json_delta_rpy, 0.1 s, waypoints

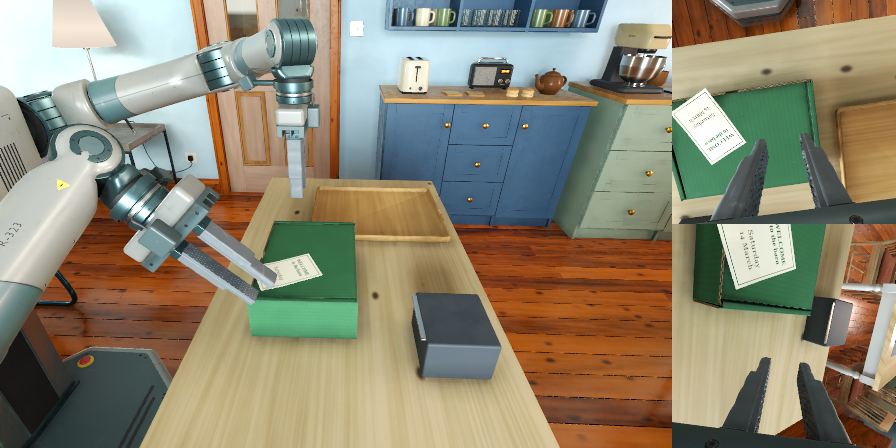R 659 -196 165, 72 1 -69, 69 1 72, 32. L 682 74 198, 0 1 -100, -1 100 1, 38. Base. Camera 784 -594 497, -3 87 -50, 100 4 1

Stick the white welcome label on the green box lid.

{"right": {"position": {"x": -47.3, "y": 83.8, "z": -24.4}, "rotation": {"roll": 0.6, "pitch": -17.2, "yaw": 0.7}, "grip": 0.20}, "left": {"position": {"x": 8.2, "y": -9.0, "z": -60.0}, "rotation": {"roll": -0.3, "pitch": -0.1, "yaw": 0.2}, "grip": 0.24}, "base": {"forward": 0.3, "left": -0.1, "turn_left": 0.0}}
